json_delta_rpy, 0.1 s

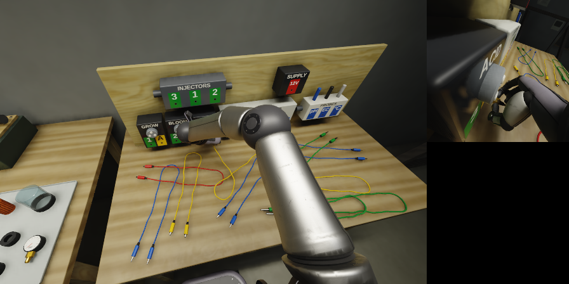R 625 -114 57, 51 0 -86, -11 -99 -6, 5, tips 11 26 90, 15 51 93, 5 38 53, -9 36 47. Base. Head -12 48. Camera 129 -17 601, 65 -14 -74, -21 -98 0

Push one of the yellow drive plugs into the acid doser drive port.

{"arm": {"position": {"x": -11.2, "y": 0.2, "z": 7.5}, "rotation": {"roll": -0.1, "pitch": -0.4, "yaw": 0.0}, "grip": 0.14, "thumb": {"thumb_x": 1.0, "thumb_y": -1.3, "thumb_z": -0.1}, "index": {"index_x": -0.5, "index_y": 2.9, "index_z": -0.6}, "middle": {"middle_x": 0.0, "middle_y": 0.0, "middle_z": 2.5}, "ring": {"ring_x": 0.0, "ring_y": -1.0, "ring_z": 2.5}}}
